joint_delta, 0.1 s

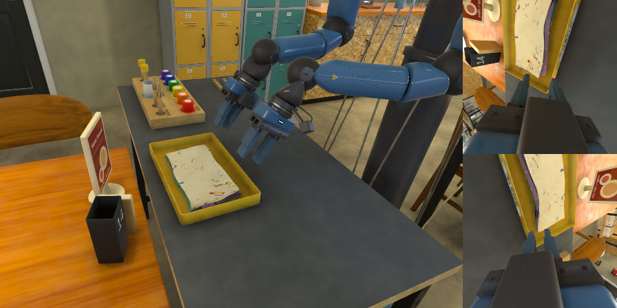R joints -15 -6 98 -9 -61 -73, 505 -133 104, 53 0 -85, 85 0 53, 20. L joints -30 0 92 -17 -64 -56, 504 42 103, 52 0 -85, -85 -1 -52, 42. Torso joints 802. Base. Camera 821 586 509, -37 -75 -54, -91 41 5

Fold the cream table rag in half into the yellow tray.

R489471571504429501540 L482474573510425497540 B500500500
